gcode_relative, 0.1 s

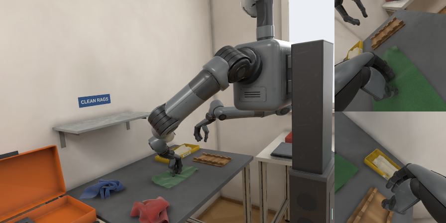R 498 -167 139, 0 -1 -100, 100 8 -1, 28, tips 17 25 124, 26 69 125, 6 69 125, -15 68 121. L 500 86 17, 0 -1 -100, -8 100 -1, 21, tips 16 -28 124, 25 -65 125, 6 -65 125, -14 -65 121. Base. Camera -297 927 502, 69 -71 -13, -72 -69 -8

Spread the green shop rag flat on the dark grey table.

T2 G91 G1 X0.0 Y0.0 Z0.0 A0.0 B0.0 C0.0 S10.6
T2 M100 (thumb) -0.3 -3.6 0.2
T2 M100 (index) -0.2 2.3 0.0
T2 M100 (middle) 0.0 2.5 0.0
T2 M100 (ring) 0.3 3.0 -1.0
